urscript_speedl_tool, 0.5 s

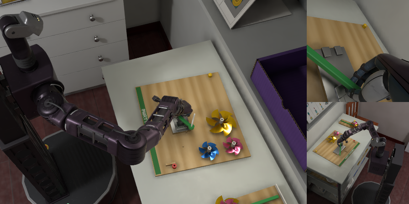R 98 1295 747, -9 99 -8, 71 12 69, 8, tips 13 29 104, 20 49 105, 6 50 105, -9 36 47, -19 35 42. Base. Camera 1358, -1 85 53, 100 1 0

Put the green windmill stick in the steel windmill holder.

speedl(in_tool([0.052, 0.030, -0.004, 0.07, 0.15, 0.67]), a=5)
rq_move(255)
set_thumb([0.000, 0.000, 0.000])
set_index([0.000, 0.000, 0.000])
set_middle([0.000, 0.000, 0.000])
set_ring([0.000, 0.000, 0.000])
set_little([0.000, 0.000, 0.000])
set_base([0.000, 0.000, 0.000])
